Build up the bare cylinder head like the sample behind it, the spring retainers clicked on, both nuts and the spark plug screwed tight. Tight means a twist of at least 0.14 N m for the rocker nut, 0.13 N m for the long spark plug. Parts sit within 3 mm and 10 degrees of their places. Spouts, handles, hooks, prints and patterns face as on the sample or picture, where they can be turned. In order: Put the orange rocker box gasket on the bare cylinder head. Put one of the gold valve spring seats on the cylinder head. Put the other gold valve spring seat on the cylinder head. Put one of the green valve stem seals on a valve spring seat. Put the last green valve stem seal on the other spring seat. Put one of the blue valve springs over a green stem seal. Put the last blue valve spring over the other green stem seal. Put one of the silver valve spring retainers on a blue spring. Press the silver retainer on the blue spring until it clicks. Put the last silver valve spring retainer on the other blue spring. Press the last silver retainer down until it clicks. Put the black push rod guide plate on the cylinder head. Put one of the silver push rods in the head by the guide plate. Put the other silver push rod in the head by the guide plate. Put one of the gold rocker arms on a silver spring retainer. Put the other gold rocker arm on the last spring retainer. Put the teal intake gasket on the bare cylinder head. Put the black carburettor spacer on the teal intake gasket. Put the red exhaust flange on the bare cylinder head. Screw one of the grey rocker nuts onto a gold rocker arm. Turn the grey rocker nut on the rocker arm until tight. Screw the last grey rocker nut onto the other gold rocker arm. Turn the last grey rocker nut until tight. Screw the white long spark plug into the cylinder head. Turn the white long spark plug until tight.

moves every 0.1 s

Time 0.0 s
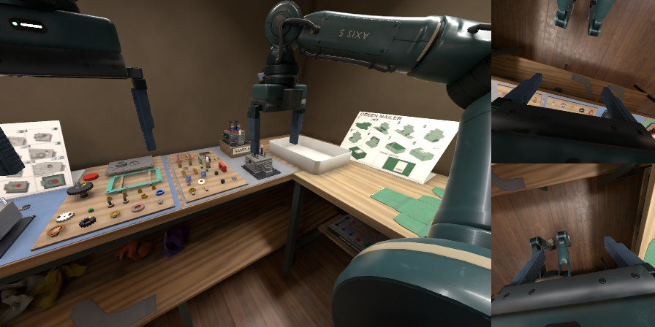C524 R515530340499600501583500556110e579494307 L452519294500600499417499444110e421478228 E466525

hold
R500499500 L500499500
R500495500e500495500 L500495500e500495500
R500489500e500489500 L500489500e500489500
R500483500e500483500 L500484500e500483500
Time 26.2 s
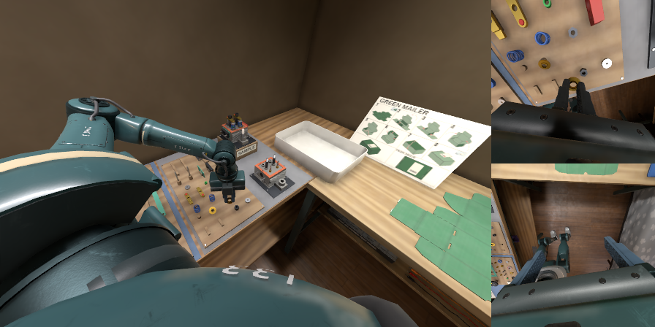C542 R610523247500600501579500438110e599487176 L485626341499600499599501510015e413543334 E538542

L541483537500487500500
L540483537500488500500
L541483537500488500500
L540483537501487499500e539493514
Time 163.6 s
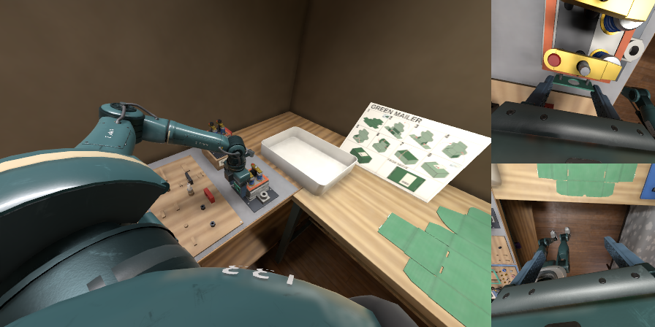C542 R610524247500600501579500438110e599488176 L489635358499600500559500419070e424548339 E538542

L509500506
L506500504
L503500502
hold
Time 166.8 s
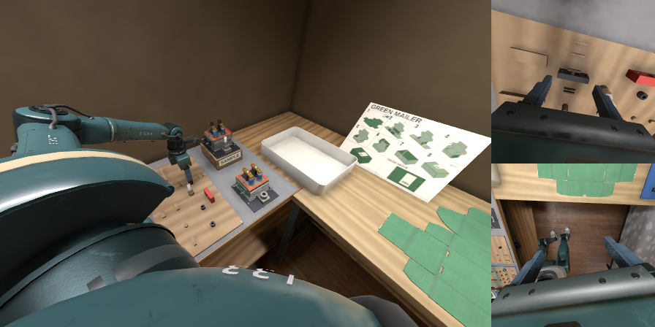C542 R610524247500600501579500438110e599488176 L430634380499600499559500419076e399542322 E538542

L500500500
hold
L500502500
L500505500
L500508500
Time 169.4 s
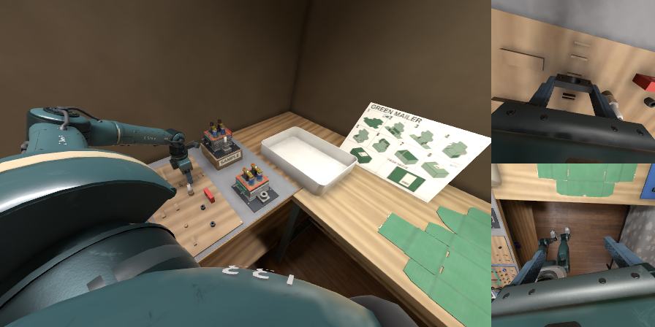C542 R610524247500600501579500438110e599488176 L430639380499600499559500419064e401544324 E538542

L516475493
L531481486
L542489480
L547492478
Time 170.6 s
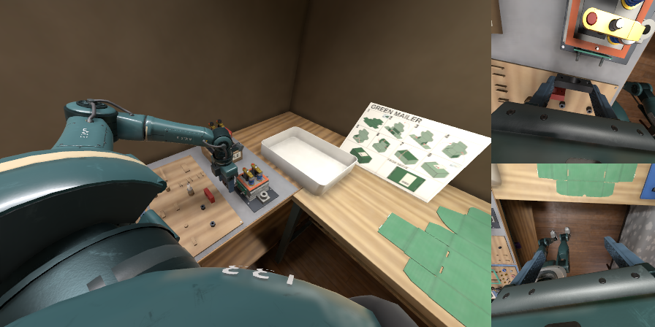C542 R610524247500600501579500438110e599488176 L480627357499600499559500419064e414544334 E538542

L516523492
L507520497
L501512500
L499505500
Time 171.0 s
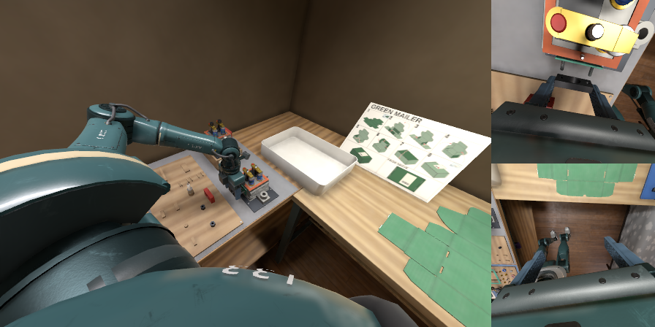C542 R610524247501600501579500438110e599488176 L484635354499600499559500419064e419547337 E538542

hold
hold
L502499502
L505499504
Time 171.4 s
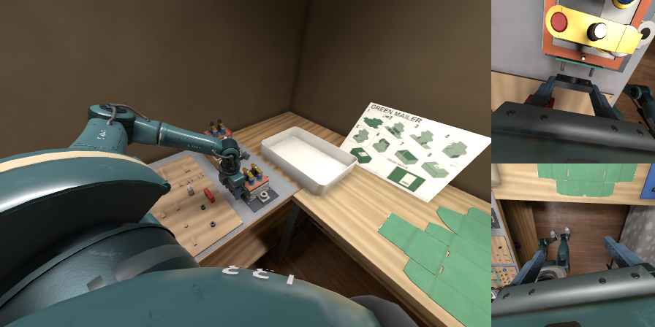C542 R610524247500600501579500438110e599488176 L484635355499600499559500419064e419548337 E538542

L507499505
L507499505
L507499506
L507500506501500499500
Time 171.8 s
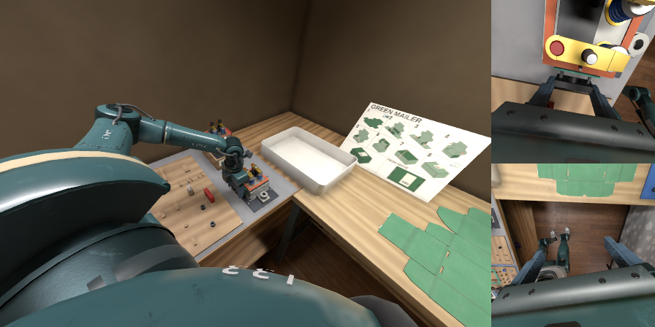C542 R610524247500600501579500438110e599488176 L487635357499600499559500419064e422548338 E538542

L509500507
L511500508e511500505
L510500507e511499505
L507500504e509498504
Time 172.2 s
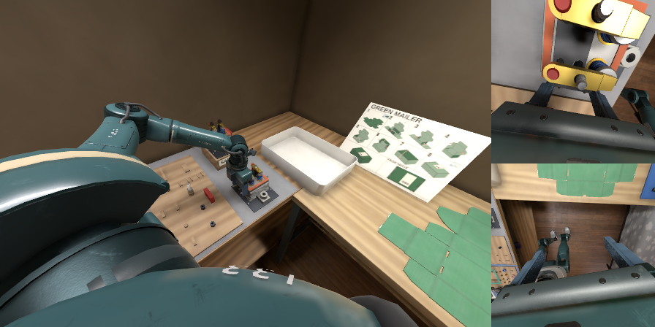C542 R610524247500600501579500438110e599488176 L491635360500600500559500419064e425548340 E538542

L503500502e505500502
hold
hold
hold
L501499501500500500510
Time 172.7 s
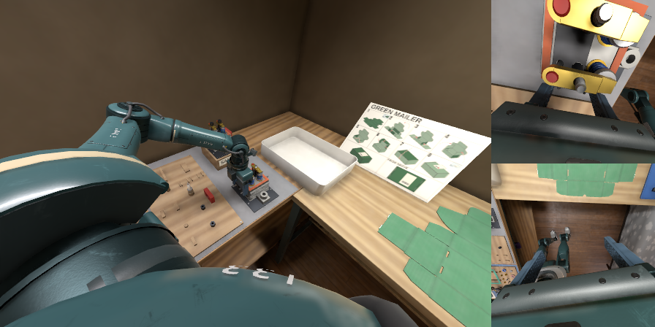C542 R610524247501600501579500438110e599488176 L491635360499600499559500419064e427548340 E538542

L501499501500500499506
L501500501
hold
hold
hold
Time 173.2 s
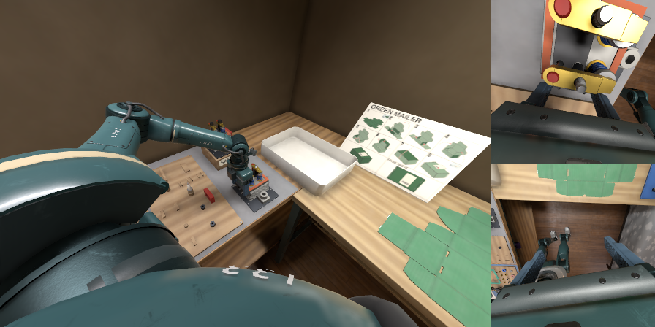C542 R610524247500600501579500438110e599488176 L492635360500600499559499419069e426548340 E538542

L501497501
L501492501
L499483501
L497472500
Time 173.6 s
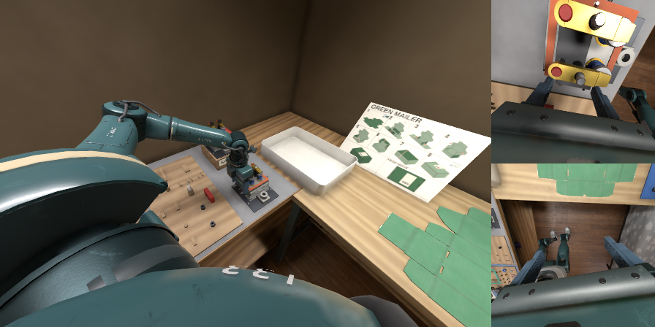C542 R610524247500600501579500438110e599488176 L491631360500600499559499419070e425547340 E538542

L485475498501500500503
L467491495500499501500
L454505493
L451512492
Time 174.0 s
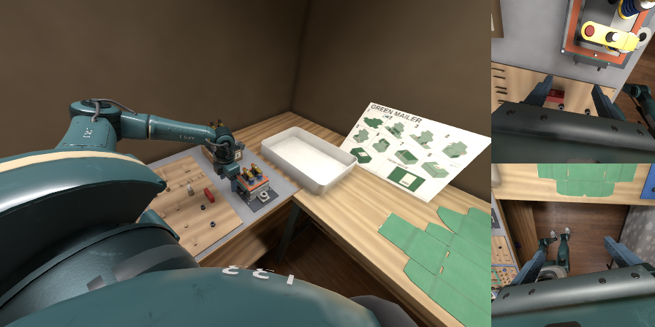C542 R610524247500600501579500438110e599488176 L477627358500600500560500420073e414544335 E538542

L455513493500499500500
L459512494
L467509495
L477506497
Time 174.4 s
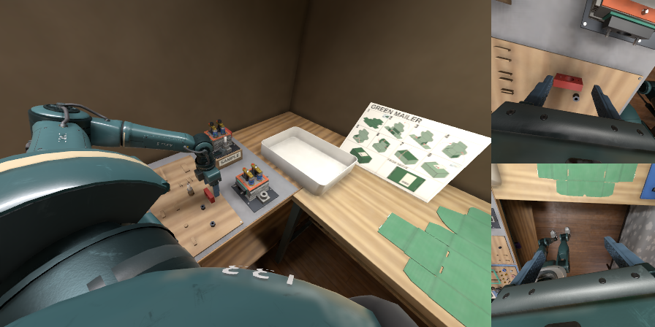C542 R610524247500600501579500438110e599488176 L463631356500600500560500420073e403543326 E538542

L488504498
hold
hold
hold
L500502501
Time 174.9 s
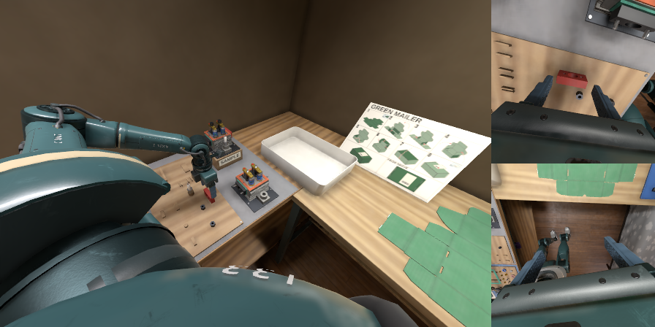C542 R610524247500600501579500438110e599488176 L460632356500600500560500420073e401543324 E538542

L500505501
L500509500
L499511500500499501500
L499512500
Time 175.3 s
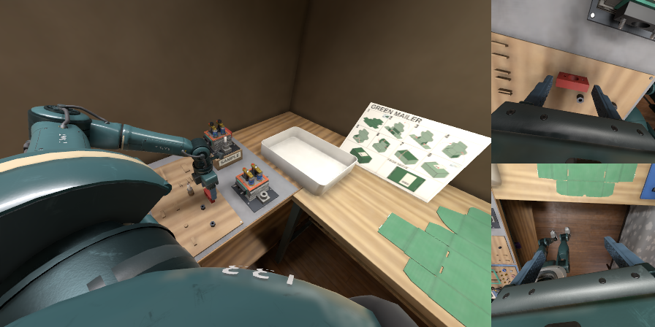C542 R610524247500600501579500438110e599488176 L460636356499600500561500421073e402543325 E538542

L500512500
L500510500
L500507500
hold
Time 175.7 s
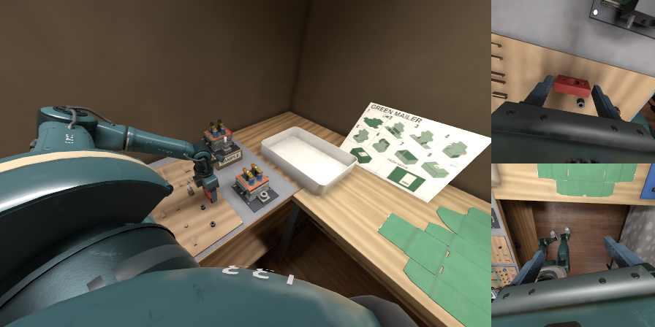C542 R610524247500600501579500438110e599488176 L460640356499600500561500421073e404545327 E538542

L500501500
L500500500500500500481
hold
hold
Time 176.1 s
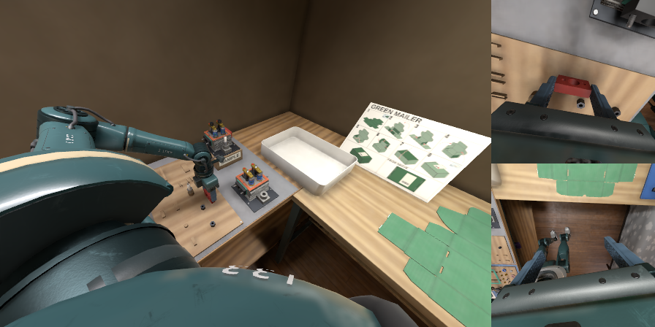C542 R610524247500600501579500438110e599488176 L460640356499600500561500421062e404545327 E538542

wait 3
L500499500
L500494500
L501487501
L504476502
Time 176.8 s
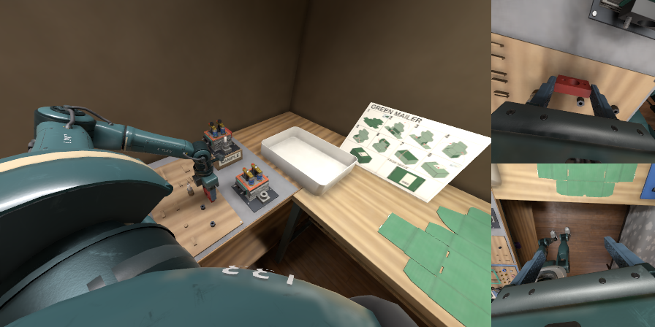C542 R610524247500600501579500438110e599488176 L460637356499600500561500421062e403544326 E538542

L510468504
L522465510
L534465515500501500500
L541467518e526497522
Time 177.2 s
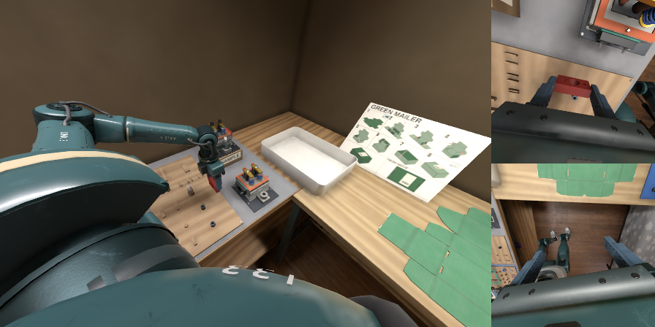C542 R610524247501600501579500438110e599488176 L468624360499600500561500420062e405543328 E538542

L542468519e530494523
L542468519
L543469519
L545475520
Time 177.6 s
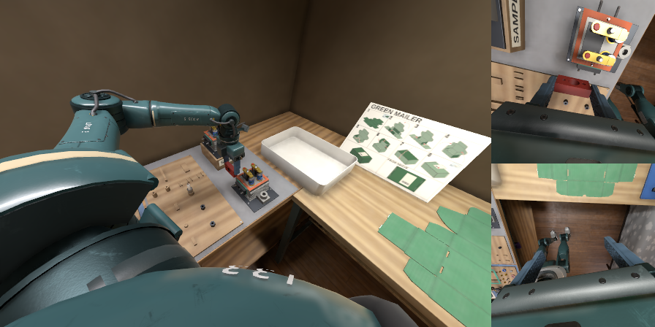C542 R610524247501600501579500438110e599488176 L486611368499600500560501420062e419541338 E538542

L547483521500501500500
L550491522
L550499522
L546512520
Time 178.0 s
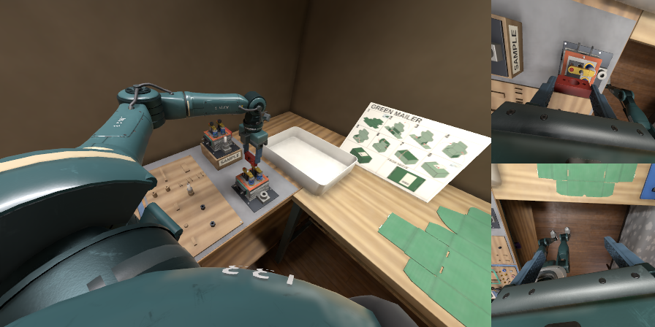C542 R610524247501600501579500438110e599488176 L506606376498600499560500420062e439540345 E538542

L541524518
L535536515
L530543513501501499500
L520546510
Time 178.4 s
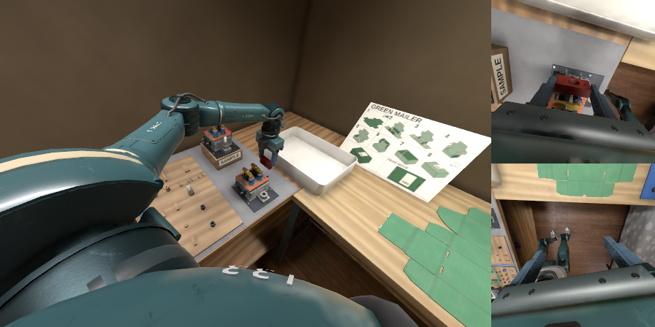C542 R610524247501600501579500438110e599488176 L520617382498600499560500420062e459547346 E538542

L511544506
L503535503
L500522501
L499510501
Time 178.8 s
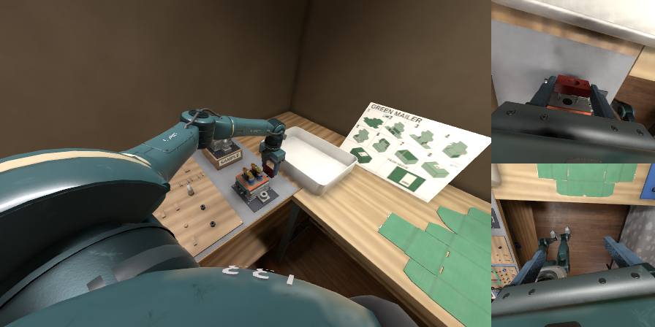C542 R610524247501600501579500438110e599488176 L525633384499600500559500419062e466555344 E538542

hold
hold
hold
L498500499
L496500498
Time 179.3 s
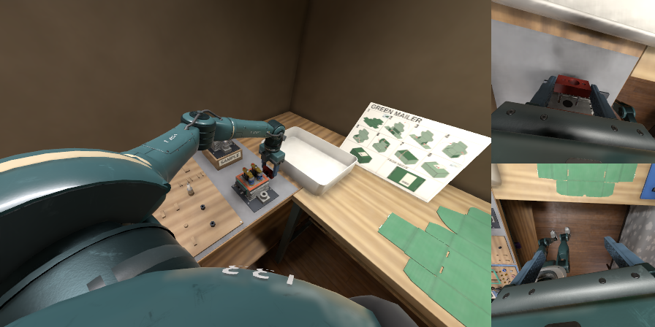C542 R610524247500600501579500438110e599488176 L525634384499600500559500419062e466555344 E538542

L494500497e494495502
L494499496499499500500
L496499496
L496500497
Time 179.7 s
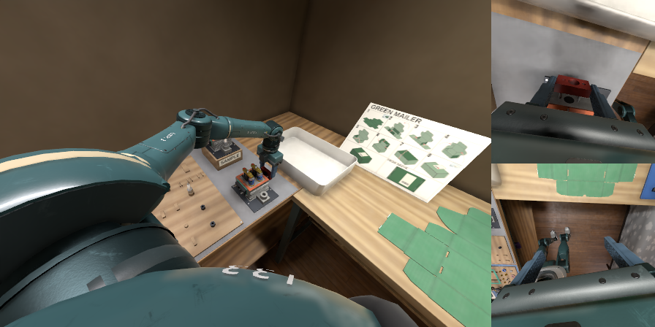C542 R610524247500600501579500438110e599488176 L522635383499600499560500420062e463554345 E538542

hold
hold
L500500499
hold
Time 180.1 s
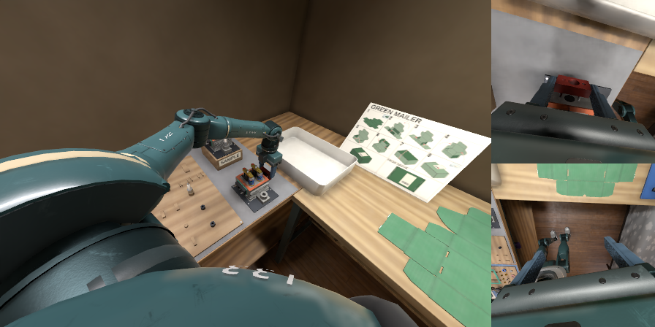C542 R610524247500600501579500438110e599488176 L522635382499600499560500420062e462554345 E538542

hold
L498500499
L496500497
L492500494
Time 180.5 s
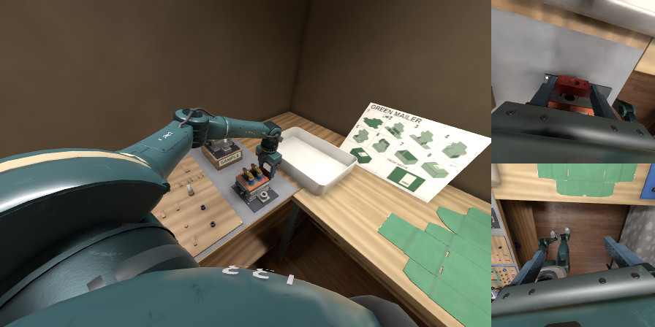C542 R610524247500600501579500438110e599488176 L521635382499600499560500420062e461554345 E538542

L490499493
L491499494
L494500495
L497500497
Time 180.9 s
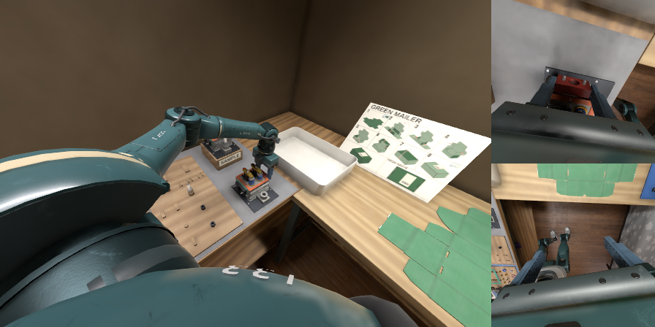C542 R610524247500600501579500438110e599488176 L517635379499600499560500420062e456553345 E538542

hold
L499500499500500501500
hold
hold
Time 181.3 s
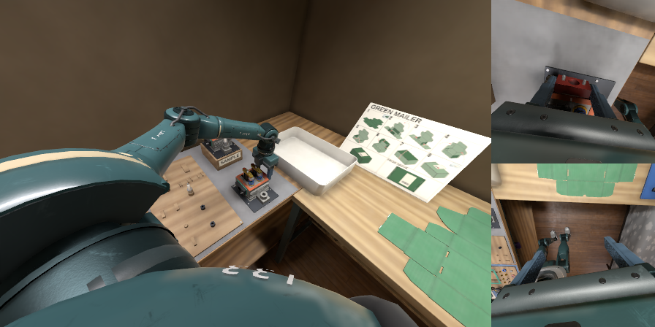C542 R610524247500600501579500438110e599488176 L517635379499600500559500419062e456553345 E538542

L499500500500500500510
L499500500500499500507
hold
hold
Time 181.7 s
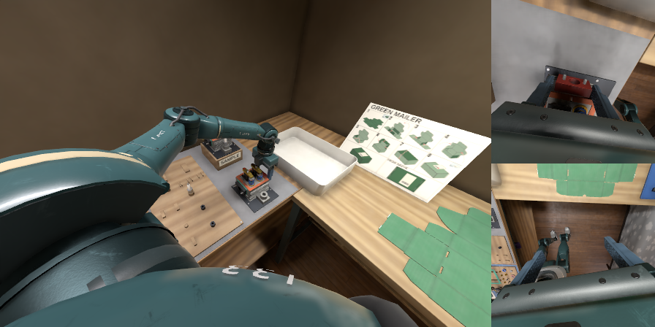C542 R610524247500600501579500438110e599488176 L517635379499600500560500420069e456553345 E538542

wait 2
L500499499
L500494500
L500486500
L500473500
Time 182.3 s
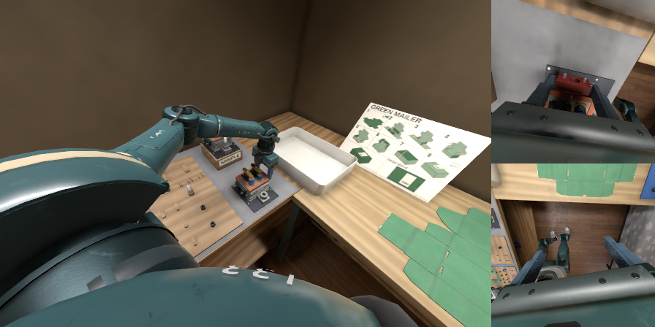C542 R610524247500600501579500438110e599488176 L517632379499600500560501420069e455552345 E538542

L500461500
L499452499
L496451495499498500460
L485467482499487500460
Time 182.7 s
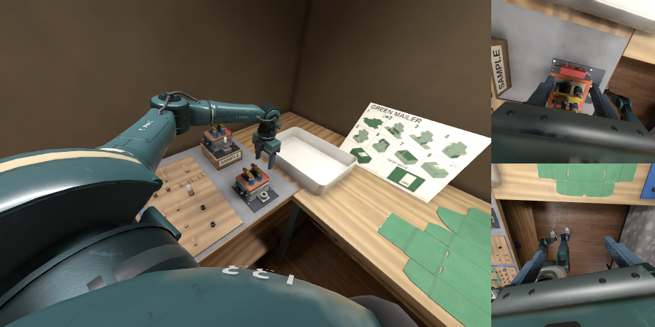C542 R610524247500600501579500438110e599488176 L516614378499600500561500421063e450544346 E538542

L472487469500474500465
L464501462500467500500
L462506460499466500500
L464513460499467500500
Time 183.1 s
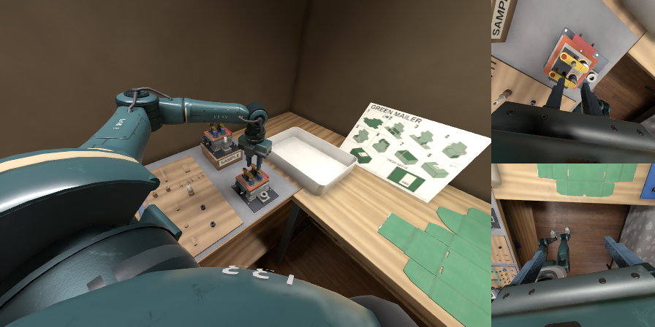C542 R610524247500600501579500438110e599488176 L505611366500600500584500446031e433542343 E538542

L465519462499469501500e463503486
L466524463499470501500e468501486
L468526464499470500500e470503485
L468527464500470500500
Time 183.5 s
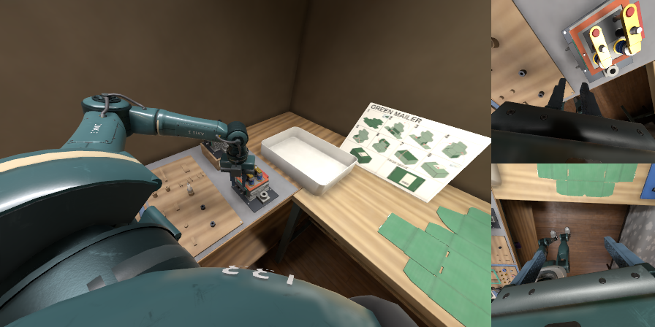C542 R610524247500600501579500438110e599488176 L489620349500600499600500494028e418543337 E538542

L468526465500471500500
L468526465500471500500
L468526465499471501500
L470524467499473501500
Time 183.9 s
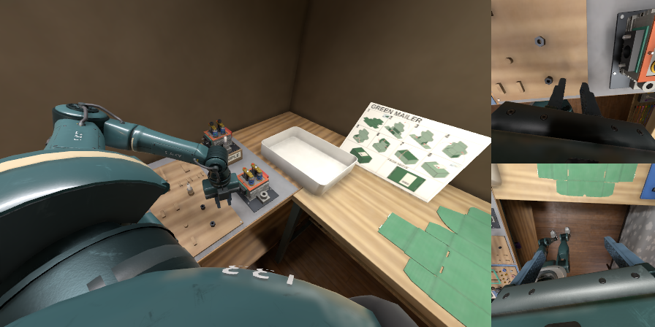C542 R610524247500600501579500438110e599488176 L477629336500600499595500530028e407545330 E538542

L473521471500476500500
L480516479500482500500
L488510487500489500500
L495504495500495500500
